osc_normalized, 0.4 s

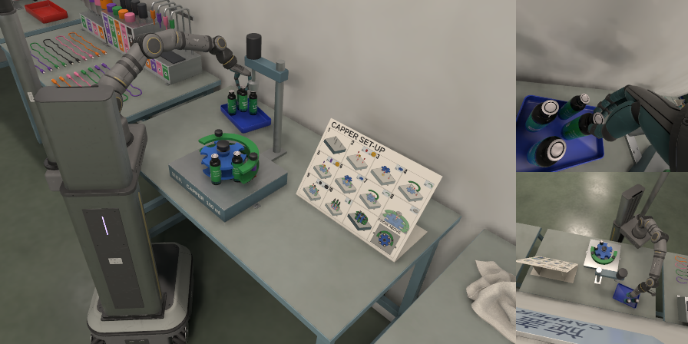R 431 -484 153, 0 0 -100, -17 -99 0, 18, tips 13 22 104, 20 52 106, 5 53 105. Base. Camera -1281 -448 1082, 77 -5 -63, -5 -100 1

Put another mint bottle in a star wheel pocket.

[-0.407, 0.151, 0.308, 0.001, 0.001, 0.023, 0.94, 0.000, 0.028, -0.003, -0.004, -0.019, -0.002, 0.001, -0.015, 0.000, 0.000, 0.000, 0.000]
